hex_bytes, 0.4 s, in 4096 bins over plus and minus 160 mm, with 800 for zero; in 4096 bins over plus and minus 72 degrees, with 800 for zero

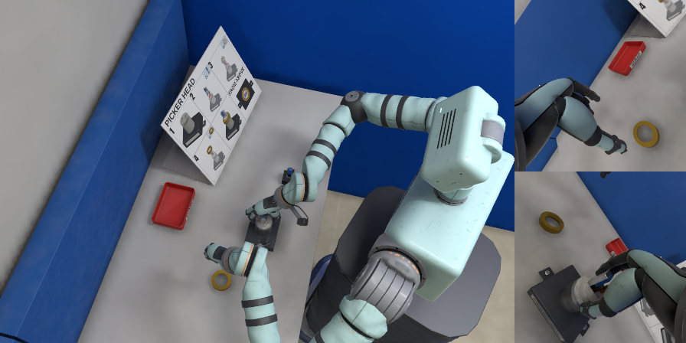R 55 1295 566, 0 100 0, -100 0 -2, 48, tips 13 9 105, 18 70 106, 4 69 105. L -63 1224 414, 0 100 0, 87 0 -49, 50, tips 13 3 105, 13 -82 105, 5 -37 62. Base. Camera 1397, 2 87 49, 100 -3 0

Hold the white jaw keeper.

7F780B7FE80080080094F80586D7F57FF7A57F48017B5801800800800800800800A358017468027FF8C7803800800800800800800
